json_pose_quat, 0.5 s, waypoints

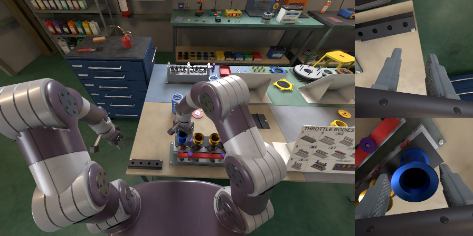R 405 -31 956, 0 0 -100, 53 85 -1, 74. L 326 296 993, 0 0 -100, 42 91 0, 38. Base. Head 0 52. Camera 17 1 1605, 61 0 -79, 0 -100 0
{"right": {"position": [0.405, -0.031, 0.956], "rotation": [0.001, -0.274, -0.962, 0.003], "gripper": 0.074}, "left": {"position": [0.326, 0.296, 0.993], "rotation": [0.001, -0.213, -0.977, 0.000], "gripper": 0.038}, "base": [0.000, 0.000, 0.000], "head": [-0.001, 0.908]}

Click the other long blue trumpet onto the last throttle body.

{"right": {"position": [0.381, -0.114, 0.996], "rotation": [0.002, -0.389, -0.921, 0.002]}, "head": [0.001, 0.908]}
